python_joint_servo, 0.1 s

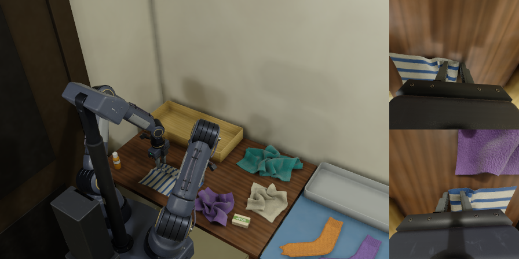R joints -22 48 0 102 -29 41 -44, 443 -43 14, 1 0 -100, -100 1 -1, 28. L joints 2 38 6 108 -38 41 -57, 445 187 14, 1 0 -100, 100 0 1, 30. Torso joints 493. Base. Camera -607 -828 1376, 62 47 -63, 57 -82 -5
right.servo_j([-0.380, 0.832, 0.004, 1.778, -0.511, 0.721, -0.763])
right.gripper.move(0.028)
left.servo_j([0.029, 0.661, 0.099, 1.890, -0.657, 0.709, -0.996])
left.gripper.move(0.030)
torso.move(0.493)
base.move(0.000, 0.000, 0.000)

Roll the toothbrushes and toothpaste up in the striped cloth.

right.servo_j([-0.384, 0.826, 0.001, 1.793, -0.513, 0.713, -0.757])
right.gripper.move(0.034)
left.servo_j([0.025, 0.654, 0.091, 1.913, -0.668, 0.687, -0.983])
left.gripper.move(0.036)
